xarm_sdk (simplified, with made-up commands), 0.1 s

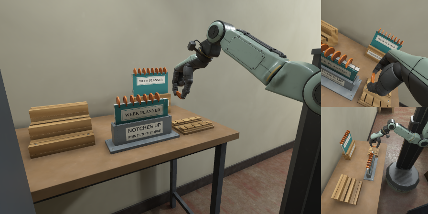R 155 -456 975, 18 -8 -98, 0 -100 8, 19, tips 19 30 148, 20 81 150, 8 54 76, -13 52 68. Base. Camera 556 127 1112, -45 -85 -27, -88 47 -1
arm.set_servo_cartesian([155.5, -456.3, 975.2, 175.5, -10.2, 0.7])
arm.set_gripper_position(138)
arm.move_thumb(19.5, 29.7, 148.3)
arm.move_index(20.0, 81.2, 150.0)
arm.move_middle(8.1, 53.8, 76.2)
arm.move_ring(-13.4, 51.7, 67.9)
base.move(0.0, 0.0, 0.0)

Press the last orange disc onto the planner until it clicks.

arm.set_servo_cartesian([174.4, -458.1, 990.0, 175.1, -19.5, 1.3])
arm.set_gripper_position(26)
arm.move_thumb(19.9, 39.5, 146.4)
arm.move_index(21.1, 71.5, 147.9)
arm.move_middle(8.1, 53.0, 76.8)
arm.move_ring(-13.3, 51.1, 68.2)
